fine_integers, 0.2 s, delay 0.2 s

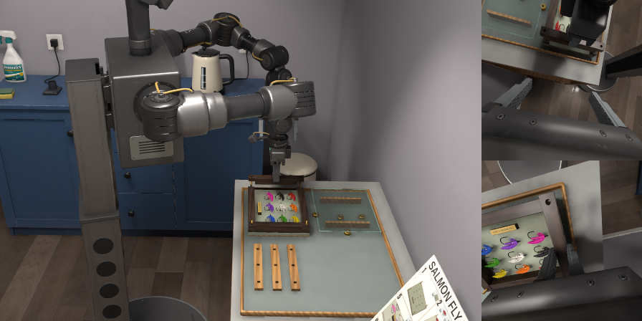R 476 6 899, 0 0 -100, 27 96 0, 21. L 527 148 973, -12 -43 -90, -96 27 0, 110. Base. Camera -81 -1517 1850, 24 84 -48, 96 -26 1
47558,636,89948,4323,31081,-21,2101,52742,14835,97255,16659,-21883,3897,11000,0,0,0

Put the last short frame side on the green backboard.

47517,155,89686,4328,31092,-30,2,52759,14822,97251,16661,-21885,3895,11000,0,0,1
